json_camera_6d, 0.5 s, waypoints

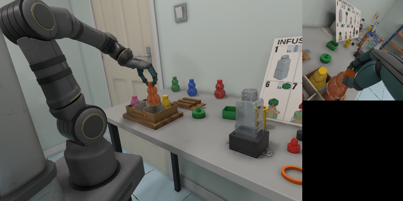R -1 -67 722, 38 83 40, 78 -6 -63, 17, tips 13 24 104, 18 54 105, 3 53 105. Base. Camera 314, -13 -95 -29
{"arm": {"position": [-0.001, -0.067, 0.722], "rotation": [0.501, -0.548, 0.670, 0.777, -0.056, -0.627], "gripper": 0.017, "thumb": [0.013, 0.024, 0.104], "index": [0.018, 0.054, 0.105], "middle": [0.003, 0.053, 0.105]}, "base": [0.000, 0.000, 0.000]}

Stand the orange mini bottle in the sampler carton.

{"arm": {"position": [0.002, -0.033, 0.731], "rotation": [0.505, -0.535, 0.677, 0.777, -0.058, -0.626], "gripper": 0.001, "thumb": [0.014, 0.035, 0.101], "index": [0.018, 0.047, 0.103], "middle": [0.003, 0.049, 0.104]}, "base": [0.000, 0.000, 0.000]}
